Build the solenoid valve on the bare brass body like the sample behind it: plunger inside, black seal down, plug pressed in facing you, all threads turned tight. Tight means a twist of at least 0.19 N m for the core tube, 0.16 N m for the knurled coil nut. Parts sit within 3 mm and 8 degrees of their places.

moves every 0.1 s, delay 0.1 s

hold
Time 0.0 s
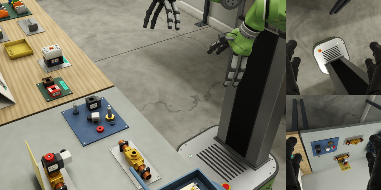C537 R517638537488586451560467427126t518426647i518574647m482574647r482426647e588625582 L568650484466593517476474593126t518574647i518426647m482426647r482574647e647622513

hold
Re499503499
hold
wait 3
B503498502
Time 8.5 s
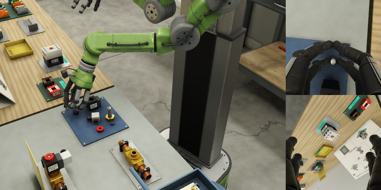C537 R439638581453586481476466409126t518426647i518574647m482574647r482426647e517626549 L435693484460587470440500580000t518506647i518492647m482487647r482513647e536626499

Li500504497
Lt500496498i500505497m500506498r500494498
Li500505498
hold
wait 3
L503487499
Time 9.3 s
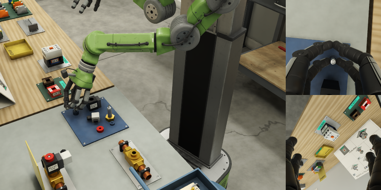C537 R439638581453586481476466409126t518426647i518574647m482574647r482426647e517626549 L435693484460587470440500580000t518505646i518492646m482488646r482512646e536626499

L506476495t500497499i500504498
L517477483501498500500
L530486470501494499500
L538492463501490499500
L539495461500487499500
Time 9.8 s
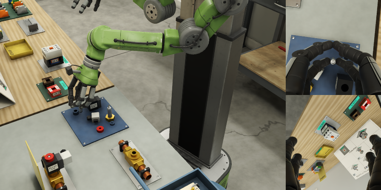C537 R439638581453586481476466409126t518426647i518574647m482574647r482426647e517626549 L441685477461587469437500578000t518505646i518492646m482488646r482512646e543628497

L540496460500486499500
L539496461500486498500
L539496461500485498500
L539496461499485499500
L540496461499485499500
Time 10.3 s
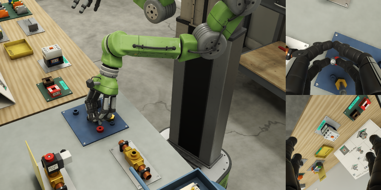C537 R439638581453586481476466409126t518426647i518574647m482574647r482426647e517626549 L464682455472588462419500559000t518505646i518492646m482488646r482512646e556631494

L540496461499486499500
L539496462498486500500
L538496463498486500500
L534496467498488500500t500498498
L530497471499491499500
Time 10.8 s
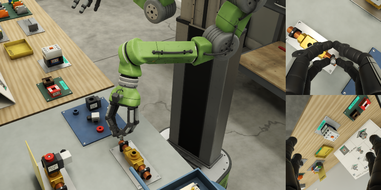C537 R439638580453586481476466409126t518426647i518574647m482574647r482426647e517626549 L482681437482587455408501539000t518505646i518492646m482488646r482512646e565632494

L524497477499495499500
L518498482
L510499490499499500500i500503499
L504499497
hold
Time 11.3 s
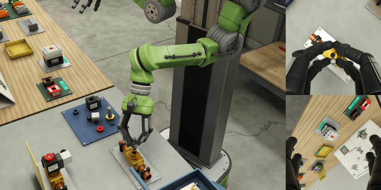C537 R440638580453586481476466409126t518426647i518574647m482574647r482426647e517626549 L494680425486587453405501531000t518505646i518492646m482488646r482512646e568632495

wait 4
L500499501
hold
hold
hold
L500501497
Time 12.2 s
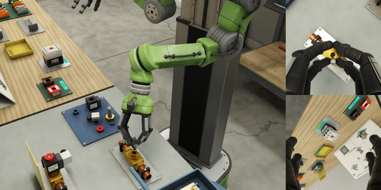C537 R439638580453586481476466409126t518426647i518574647m482574647r482426647e517626549 L494680426486587453405502531000t518505646i518492646m482488646r482512646e568632495

L499502494500500501500
L499501493
L500501495
L500501497
L501502500
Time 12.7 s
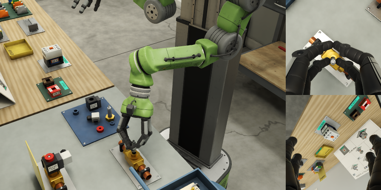C537 R439638580453586481476466409126t518426647i518574647m482574647r482426647e517626549 L493680423485587453405501531000t518505646i518492646m482488646r482512646e567632494

L501502501
L501503501
hold
L501503500
L500503500499500501500
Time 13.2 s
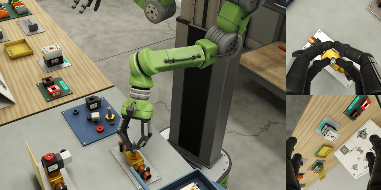C537 R439638581453586481476466409126t518426647i518574647m482574647r482426647e517626549 L493682423485587453405501531000t518505646i518492646m482488646r482512646e567632494

L500504501
L501504501
L501503501
L501502500
hold
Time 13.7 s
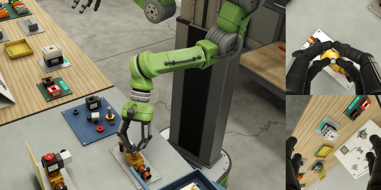C537 R439638580453586481476466409126t518426647i518574647m482574647r482426647e517626549 L493684423485586452405500531000t518505646i518492646m482488646r482512646e568632494

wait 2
Lt500499500i500502499m500504499r500496499
L500499501500501500500t500507500i500494500m500498499r500502499
Lt500516501i500487501m500492500r500508500
L500497502t500517501i500485501m500490500r500510500
L498487508501499500500
L494478516502497501500
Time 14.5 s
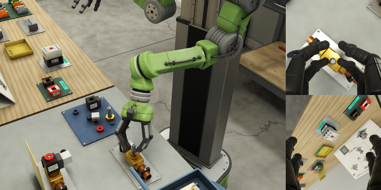C537 R439638580453586481476466409126t518426647i518574647m482574647r482426647e517626549 L493684423484586452405500532020t518519647i518483647m482482646r482518646e568632494

L487482531508490503500t500501500
L481493544514482504500t500499500i500500499
L478500550517477504500i500501500
L478503551518475504500
L478504551518474503500
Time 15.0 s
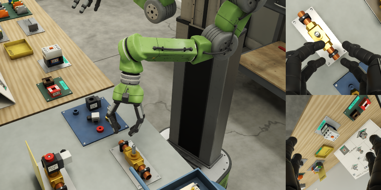C537 R440638581453586481476466409126t518426647i518574647m482574647r482426647e517626549 L486678440489593464401492509029t518523647i518477646m482477647r482522647e562631493

L479504551518474502500
L480504550517475500500
L481504549516476499500
L482503545514479499500
L485502539511483498500
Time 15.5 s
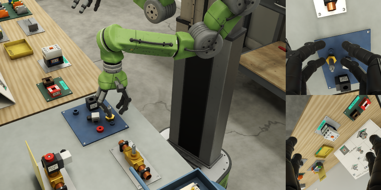C537 R439638581453586481476466409126t518426647i518574647m482574647r482426647e517626549 L474680467497599489408493462029t518522647i518478647m482477647r482522647e550629492

L488502531507490499500
L490501524503496500500
L495500514501499500500
L499499505
hold
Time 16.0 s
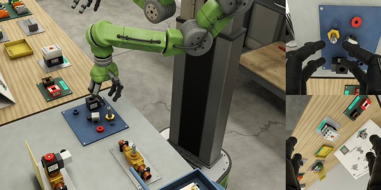C537 R439638581453586481476466409126t518426647i518574647m482574647r482426647e517626549 L468682482500600499415500447029t518522647i518478647m482477647r482522647e544627493

hold
hold
L501506500
L501512500
L501516499500499500500
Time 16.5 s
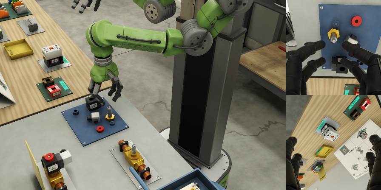C537 R439638581453586481476466409126t518426647i518574647m482574647r482426647e517626549 L468682482500600500415500447029t518522647i518478647m482477647r482522647e544627493

L501516499
L501515500
L501513501
L501511500
L501508500
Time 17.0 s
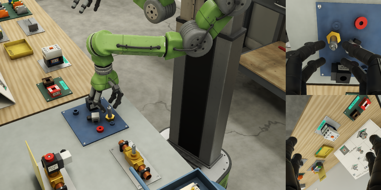C537 R439638581453586481476466409126t518426647i518574647m482574647r482426647e517626549 L468691482500600500416500446029t518522647i518478647m482477647r482522647e544628493

L501504500
hold
hold
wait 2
Lt500497500i500503500m500503500r500497500
Lt500494500i500506500m500505500r500495500
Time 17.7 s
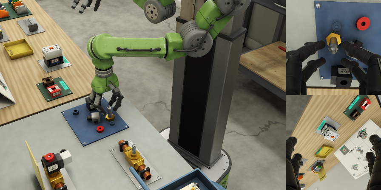C537 R439638581453586481476466409126t518426647i518574647m482574647r482426647e517626549 L468693482500600500416500446028t518522647i518478647m482477647r482522647e544628493

Lm500505500r500495500
Lt500494500i500506500m500505500r500495500
Lt500494500i500506500m500505500r500495500
Lt500495500i500506500m500505500r500495500
Lt500499500i500501500m500505500r500495500
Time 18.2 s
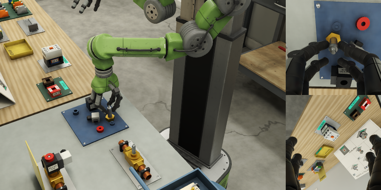C537 R439638581453586481476466409126t518426647i518574647m482574647r482426647e517626549 L468693482500600500416500446013t518514647i518485647m482484647r482515647e544628493

Lt500500499i500501499m500505500r500495500
Lm500505500r500495500
Lm500505500r500495500
Lm500505500r500495500
Lr500497500
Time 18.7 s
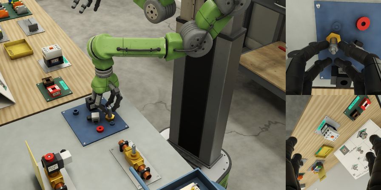C537 R439638581453586481476466409126t518426647i518574647m482574647r482426647e517626549 L468693482500600500416500446014t518515647i518485647m482491647r482509647e544628493

Lt500493497i500510496m500508496r500492496
Lt500487495i500519492m500516491r500484491
Lt500483492i500524488m500521487r500479487
Lt500484493i500523489
Li500523489m500520489r500480489
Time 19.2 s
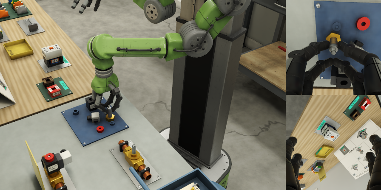C537 R439638581453586481476466409126t518426647i518574647m482574647r482426647e517626549 L468693482500600500416500446010t518513646i518487646m482495645r482505645e544628493

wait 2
L503487497500499500500
L504476492500495500500
L505474482500478500500
L506480474500459500500
L507486471500449500500
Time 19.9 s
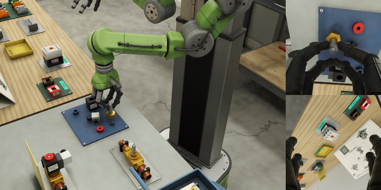C537 R439638581453586481476466409126t518426647i518574647m482574647r482426647e517626549 L469686478500600500424500435010t518513646i518487646m482495645r482505645e545628492

L507490471500446499500
L508492471500446499500
L509492471500446499500
L511492471499446500500
L513492472499446500500
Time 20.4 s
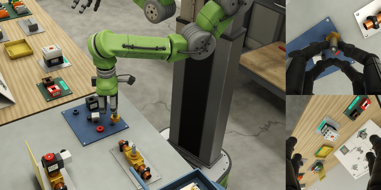C537 R439638580453586481476466409126t518426647i518574647m482574647r482426647e517626549 L473681463500600501509501400010t518513646i518487646m482495645r482505645e545628488

L515492473499447499500
L516492473500446499500
L516492474500446499500
L517492475499446499500
L518492477499446499500
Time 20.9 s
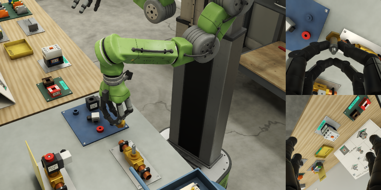C537 R439638580453586481476466409126t518426647i518574647m482574647r482426647e517626549 L480677448500600501588500453010t518513646i518487646m482495645r482505645e547628483

L519492479499446500500
L519492481499446500500
L518492482499446499500
L517493484500447499500
L516493485500447500500
